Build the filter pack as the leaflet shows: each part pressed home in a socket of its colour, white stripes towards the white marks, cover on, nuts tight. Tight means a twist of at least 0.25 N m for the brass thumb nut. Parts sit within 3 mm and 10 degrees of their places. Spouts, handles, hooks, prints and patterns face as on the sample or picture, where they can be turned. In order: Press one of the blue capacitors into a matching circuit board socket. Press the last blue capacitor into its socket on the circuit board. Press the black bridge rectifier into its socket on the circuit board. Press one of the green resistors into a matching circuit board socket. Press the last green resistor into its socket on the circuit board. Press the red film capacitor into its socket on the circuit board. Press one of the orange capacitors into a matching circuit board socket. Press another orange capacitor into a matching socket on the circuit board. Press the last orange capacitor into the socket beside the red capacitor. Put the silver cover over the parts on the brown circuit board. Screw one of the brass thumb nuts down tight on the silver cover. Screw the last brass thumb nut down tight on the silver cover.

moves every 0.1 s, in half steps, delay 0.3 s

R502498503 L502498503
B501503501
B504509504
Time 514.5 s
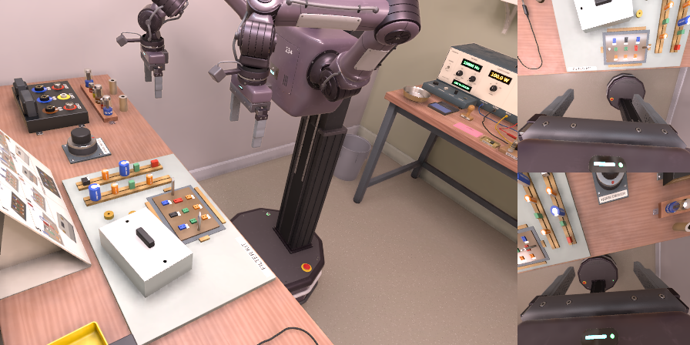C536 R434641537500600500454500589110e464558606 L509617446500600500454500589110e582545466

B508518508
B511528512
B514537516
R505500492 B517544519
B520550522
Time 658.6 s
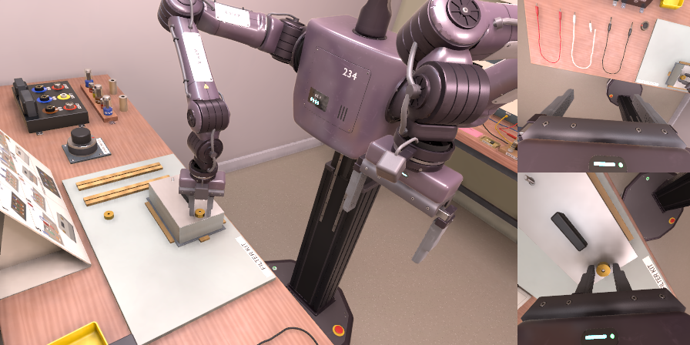C536 R486678439500600500592500540033e463565494 L560594350500600500433500574110e626524388

R500500504500390500495e496508505
R499500503500408500500
R499500503500434500467
R501498502500466500500
R501498502500490500500
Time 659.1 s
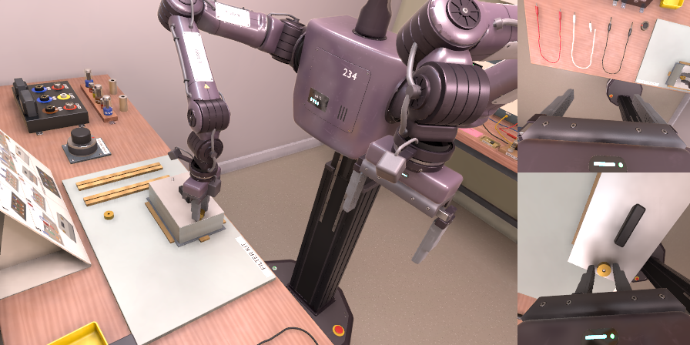C536 R487679439500600500521500598033e463565494 L560594350500600500433500574110e626524388

hold
hold
R501498502500524500500
R501498502500552500500
R501498502500582500500
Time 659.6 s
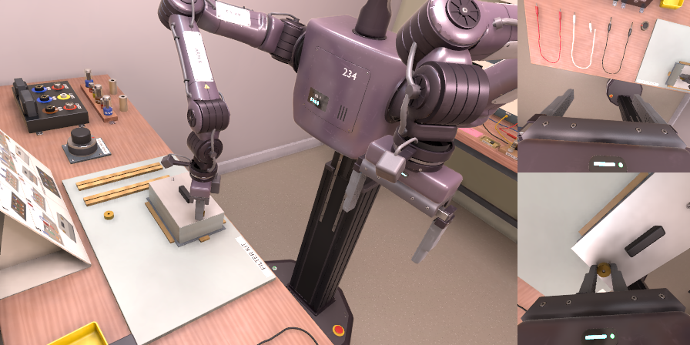C536 R486679439500600500498500600025e463564493 L559594350500600500433500574110e626524388

R501498502500604500500
R501498502500614500500
R501498502500616500500
R501498502500616500500e494524509
R501498502498616501500
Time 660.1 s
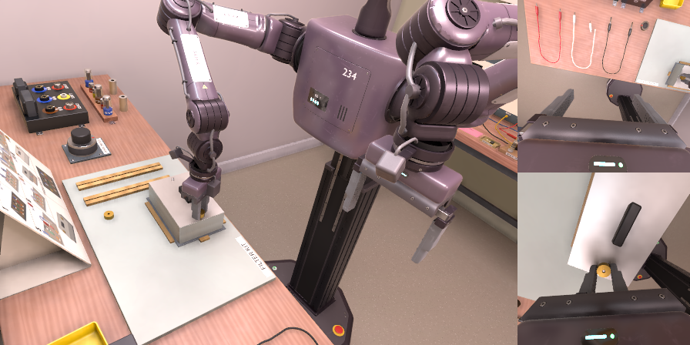C536 R486679439500600500563500578025e461570496 L559594350500600500433500574110e626524388

R501498502498616501500
R501498502498616501500
R500498500498616501500e499518503
R500498500498616501500
R500498500498616501500
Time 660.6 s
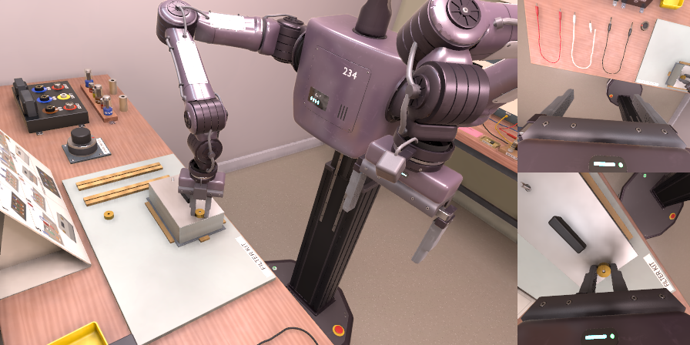C536 R486679439500600500598500479025e459577499 L559594350500600500433500574110e626523388

R500498500500616500500
R501498502500616500500
R501498502500616500500e501502494
R499498503501616502500e500490493 Le493500497
R499498503501616502500e502498492
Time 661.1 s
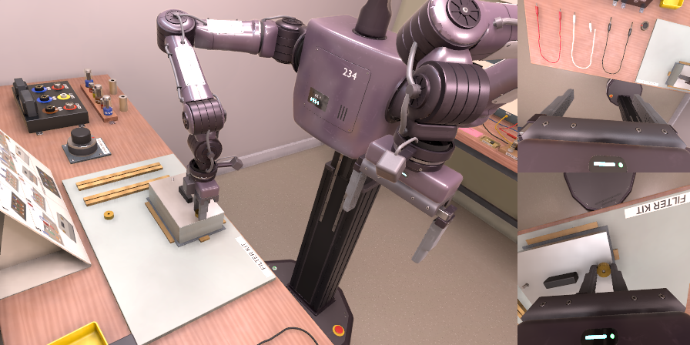C536 R487679439500600500525500403025e459584502 L560594350500600500433500574110e626524388

R499498503500616500500e501500494
R499498503500616500500
R499498503500616500500e501504497
R501498502500616500500e501492494 Le492502498
R501498502500616500500
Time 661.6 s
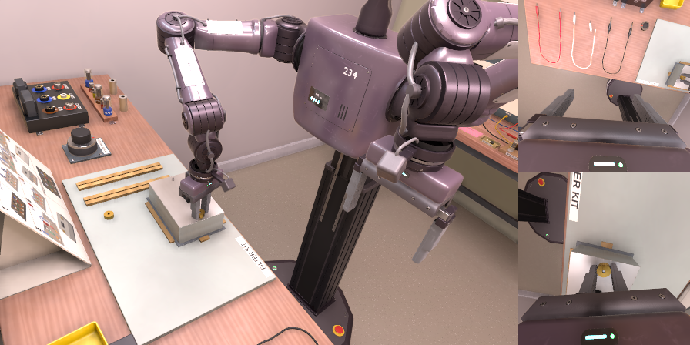C536 R487679439500600500425500434025e459583502 L560594350500600500433500574110e626523387

R501498502500612500500e501504497
R501498502500500500500e501500497 Le493500497
hold
hold
hold
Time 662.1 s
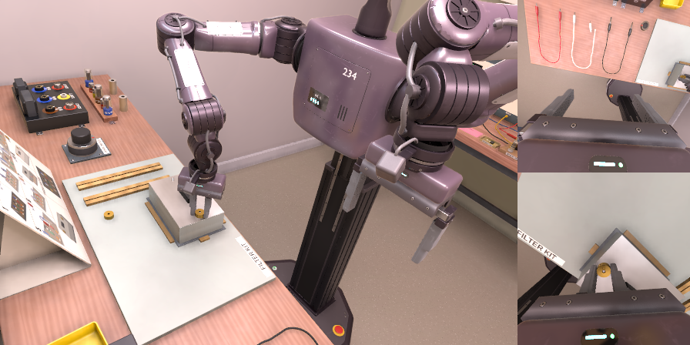C536 R486679439500600500403500523025e459583501 L559594350500600500433500574110e626524387

hold
R500500504500498500500
R500500504500512500500
R500500504500526500500
R502500503500522500500
hold
R501500502
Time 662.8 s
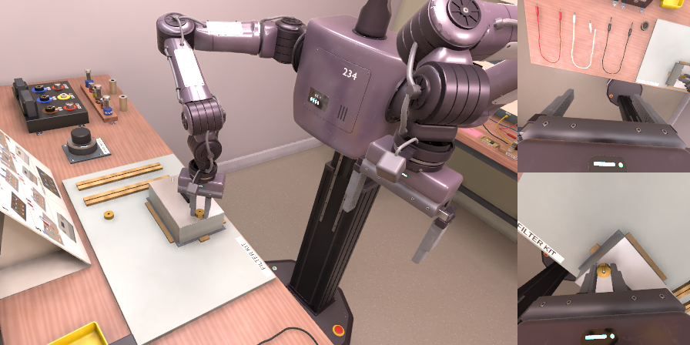C536 R486679439500600500401500513024e459584502 L560594350500600500433500574110e626524387

hold
R501500502500506500512
hold
hold
hold
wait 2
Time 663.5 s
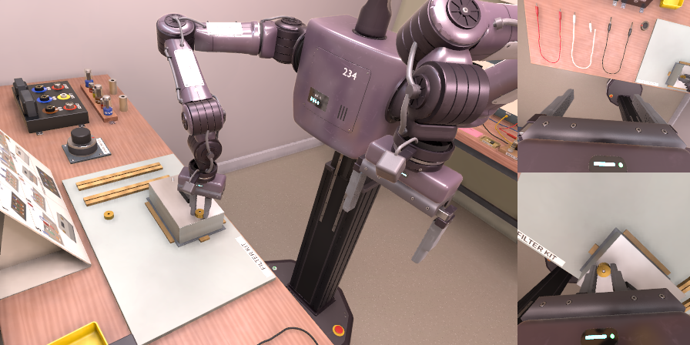C536 R486679439500600500401500516025e459584501 L559594350500600500433500574110e626524387

hold
hold
R499490503e500486496
R499478503500498500506e500476496
R492464503500490500500e499466503
R482460505500480500500e500454504
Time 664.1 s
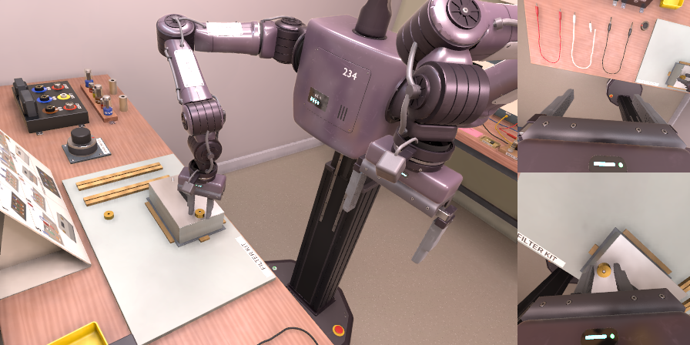C536 R486678439500600500402500518036e459583501 L559594350500600500433500574110e626524388

R468470506500466500500e501462509
R454482506500452500500e497476518
R442494509500438500500e499484517
R433498510500430500500e500482514
R430498509500428500500
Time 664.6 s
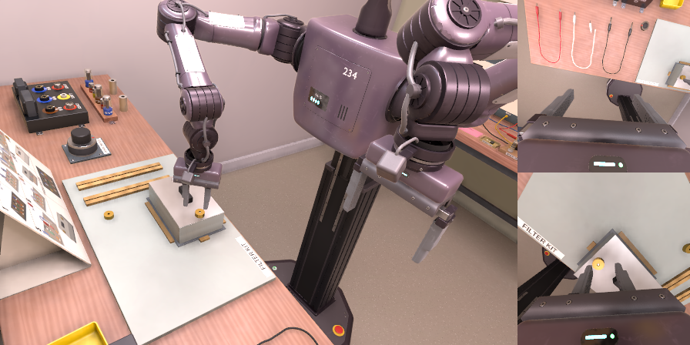C536 R481671439500600500400500497042e459574504 L560594350500600500433500574110e626524387

R432498508500428500500
R432500508500426500500
R432498508498426501500
R432498508498426501500
R433498510500426500500
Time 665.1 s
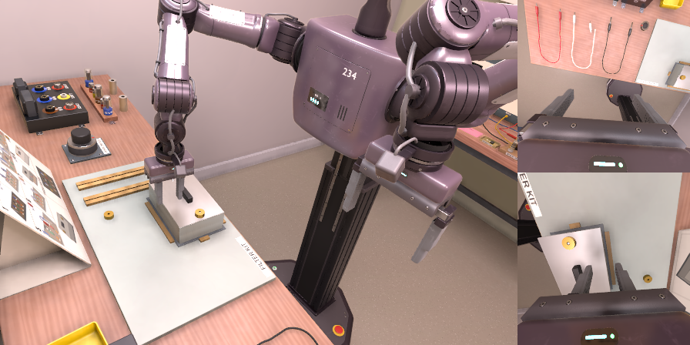C536 R462671441501600501423501436042e459570508 L559594350500600500433500574110e626524387

R433500507500426500500
R433502507500426500500e501502487
R434508509498428501500e499518487
R437518509498430501500e498524482
R441530507501434502500e500528474
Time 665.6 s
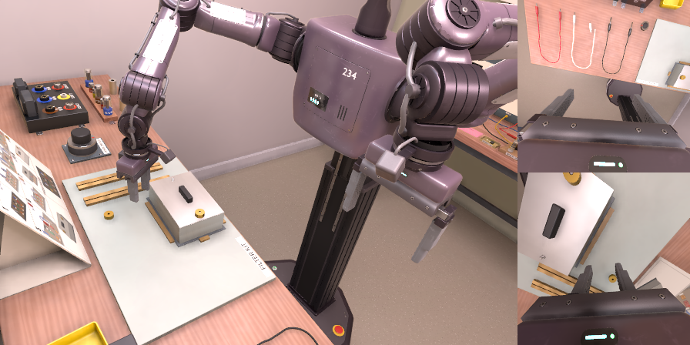C536 R443671442501600500483500402042e459568507 L559594350500600500433500574110e626524387

R448542507501442502500e501540468
R463552505500456500500e498550475
R476554503498472501500e501540476
R489548505498486501500e505528478
R497534502e503524482
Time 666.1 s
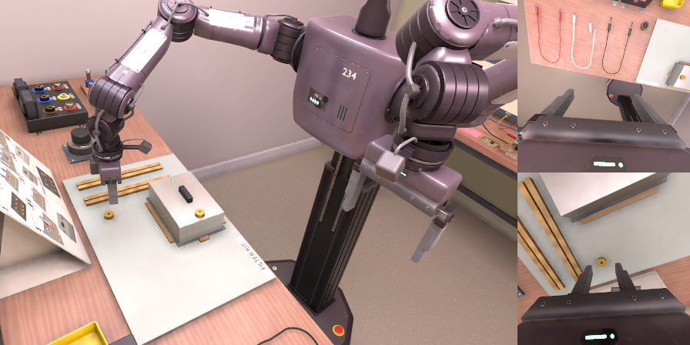C536 R426680444500600501544500410042e459577502 L559594350500600500433500574110e626524387

R501520502
R503508501
R501502502
hold
R502498503500498500500
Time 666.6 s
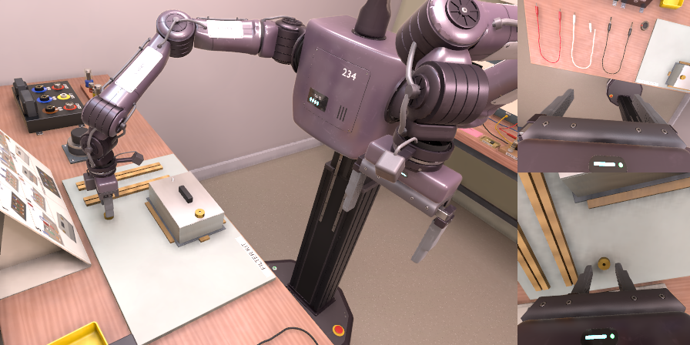C536 R424689444500600500550500413042e459582499 L559594350500600500433500574110e626524387

hold
hold
R503506501
R503514501
R504518502
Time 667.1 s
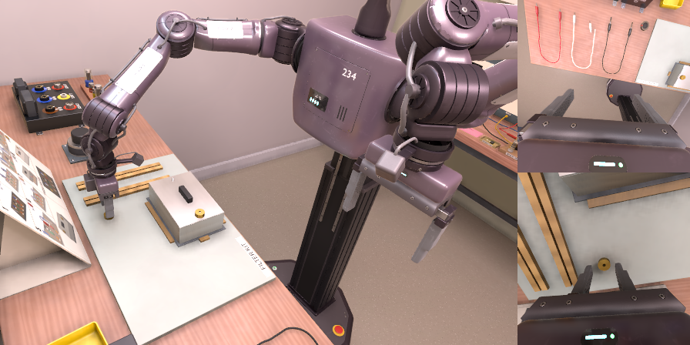C536 R424689444500600500551500414042e459582500 L559594350500600500433500574110e626524387

R502520503
R502516503
R503508501
hold
hold
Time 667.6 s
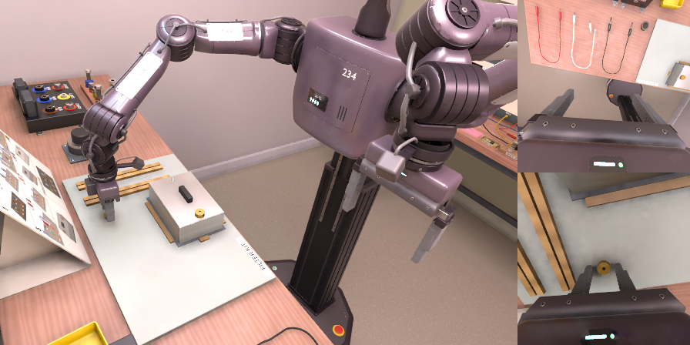C536 R424694444500600500551500414042e460585498 L559594350500600500433500574110e626524387

R502498503500500500460
R502498503500500500460
R501498502500500500460
R501498502
R502498503500500500471
hold
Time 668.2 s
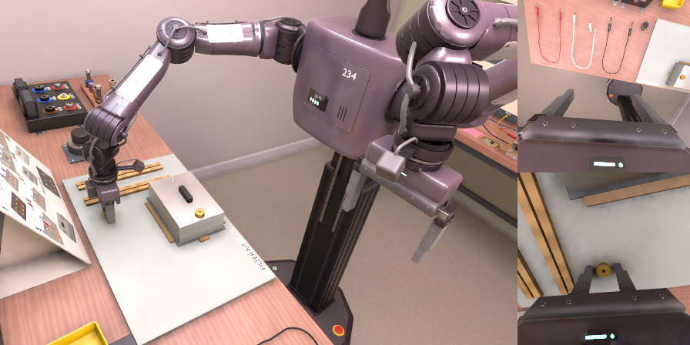C536 R424695444500600500551500414029e460585498 L559594350500600500433500574110e626524387

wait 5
R501490502
R501478502
R504458502500498500500
R506440506500494500500
R511424510500486500500
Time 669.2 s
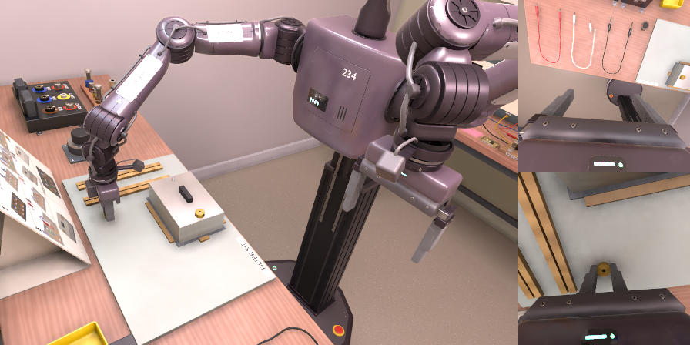C536 R424693444500600500551500414024e460584499 L559594350500600500433500574110e626524387

R519414514500474500500
R527418520500458500500
R534432528500442500500
R540450533502432499500e501472547
R545466537502426499500
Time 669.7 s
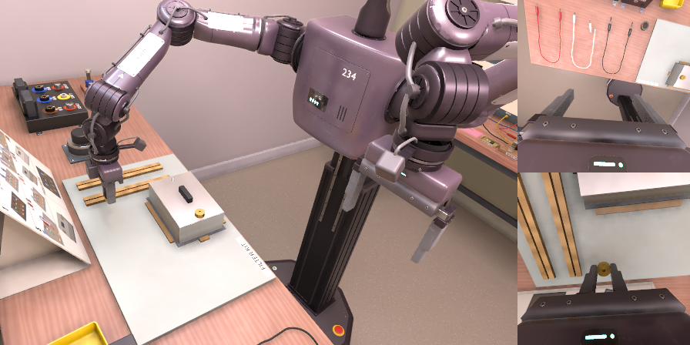C536 R428673447500600500568500426024e458571508 L559594350500600500433500574110e626524387

R548482538502422499500
R548490538500420500500
R548496538499418498500
R548498538499418498500e504504540
R549500540502418499500e505504537
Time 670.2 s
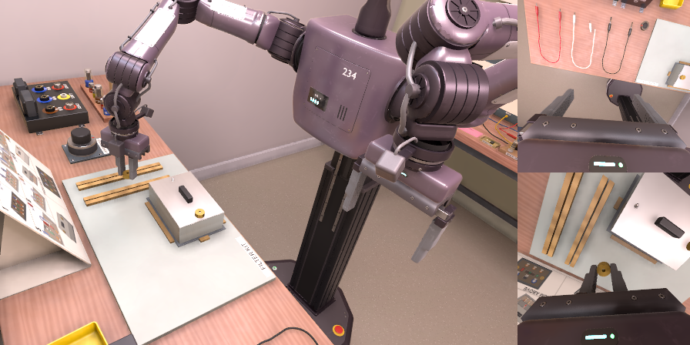C536 R439665455499600500598501481024e459565522 L559594350500600500433500574110e626524387

R548500538502420499500
R548498538500420500500
R545498537500422500500
R542500532500432500500
R533500526500444500500e505516526
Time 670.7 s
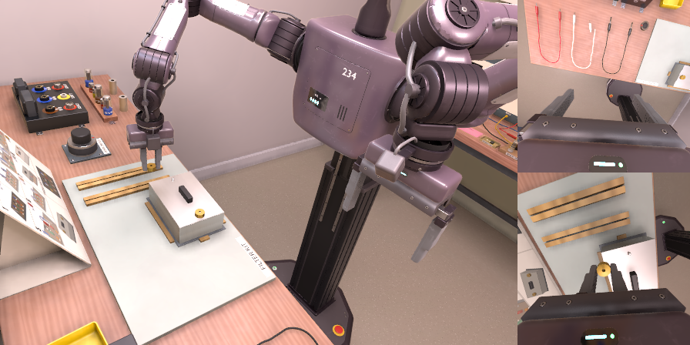C536 R452664466500600500583500556024e461565534 L559594350500600500433500574110e626524387

R524508518502462499500
R515516512502478499500
R507516503500490500500
R504510502
hold
